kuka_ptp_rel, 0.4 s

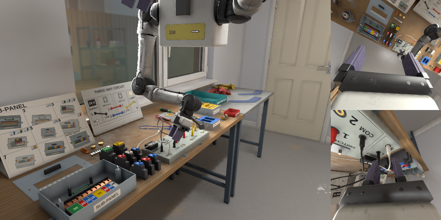R joints 12 4 -83 92 -13 -102 115, 237 44 912, 39 -28 -88, 57 82 -1, 32. L joints 104 35 -84 112 -76 72 4, 467 40 1446, 12 -43 -89, -96 -27 0, 94. Torso joints 768. Base. Camera 1057 553 1336, -79 -54 -29, -56 83 0

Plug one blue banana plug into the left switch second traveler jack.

R: PTP_REL {A1 -1.28, A2 11.61, A3 13.04, A4 18.75, A5 16.81, A6 -1.61, A7 -6.62}
L: PTP_REL {A1 -0.03, A2 0.02, A3 -0.02, A4 0.05, A5 -0.02, A6 -0.02, A7 0.02}
